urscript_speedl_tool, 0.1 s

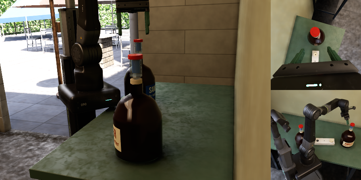R -7 53 937, 2 95 -32, -100 1 -3, 80. Camera 1204, -1 27 96, 100 4 0

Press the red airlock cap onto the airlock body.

halt
